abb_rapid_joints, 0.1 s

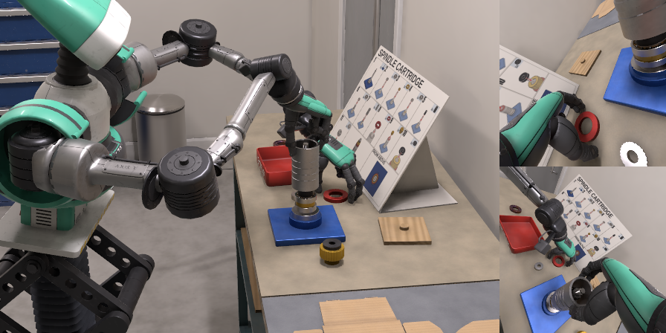R joints 95 18 -69 94 -110 77 -151, 511 87 196, -1 0 -100, 71 70 0, 51, tips 16 13 125, 24 79 125, 6 79 125, -10 43 56, -22 42 51. L joints 110 60 -118 99 82 -35 17, 573 241 15, 1 0 -100, -89 45 -1, 74, tips 15 -2 124, 23 -91 126, 6 -91 126, -10 -40 66, -21 -39 60. Torso joints 232. Camera 600 -1528 875, -12 91 -41, 99 12 -2
T_ROB_R: MoveAbsJ [94.5,18.4,-69.4,93.6,-109.6,77.1,-151.4], vmax, fine, tool0;
T_ROB_R: g_MoveTo 50.6;
T_ROB_R: Set_thumb [15.9,13.3,124.6];
T_ROB_R: Set_index [23.6,79.0,125.3];
T_ROB_R: Set_middle [6.0,78.8,125.2];
T_ROB_R: Set_ring [-9.8,42.9,55.9];
T_ROB_R: Set_little [-21.8,41.6,51.2];
T_ROB_L: MoveAbsJ [110.1,60.4,-118.1,98.8,82.5,-35.4,16.5], vmax, fine, tool0;
T_ROB_L: g_MoveTo 73.9;
T_ROB_L: Set_thumb [14.5,-2.3,124.4];
T_ROB_L: Set_index [23.4,-91.3,125.7];
T_ROB_L: Set_middle [6.5,-91.2,125.6];
T_ROB_L: Set_ring [-9.7,-40.3,65.9];
T_ROB_L: Set_little [-21.1,-38.9,59.6];
Set_torso [231.8];

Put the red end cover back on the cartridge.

T_ROB_R: MoveAbsJ [91.7,19.4,-71.5,95.3,-112.2,74.3,-150.7], vmax, fine, tool0;
T_ROB_R: g_MoveTo 35.7;
T_ROB_R: Set_thumb [17.6,35.2,120.6];
T_ROB_R: Set_index [22.1,66.9,123.5];
T_ROB_R: Set_middle [6.3,69.1,123.0];
T_ROB_R: Set_ring [-9.9,42.3,56.1];
T_ROB_R: Set_little [-21.0,40.7,52.0];
T_ROB_L: MoveAbsJ [110.0,60.3,-118.2,98.8,82.5,-35.5,16.5], vmax, fine, tool0;
T_ROB_L: g_MoveTo 74.6;
T_ROB_L: Set_thumb [14.6,-2.3,124.4];
T_ROB_L: Set_index [23.4,-91.5,125.7];
T_ROB_L: Set_middle [6.5,-92.8,126.0];
T_ROB_L: Set_ring [-9.7,-40.3,65.8];
T_ROB_L: Set_little [-20.9,-38.8,59.7];
